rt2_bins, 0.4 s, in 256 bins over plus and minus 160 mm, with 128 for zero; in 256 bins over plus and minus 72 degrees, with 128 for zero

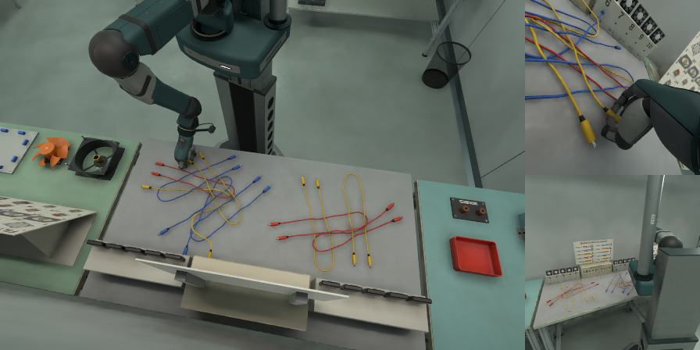R 369 13 -4, 1 1 -100, 100 -2 1, 1, tips 18 34 106, 19 57 108, 6 44 68. Base. Camera 683 533 943, -38 -22 -90, -48 88 -1

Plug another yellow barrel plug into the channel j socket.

0 131 119 129 102 128 162 254 128 128 128 128 128 128 128 128 127 128 128 128
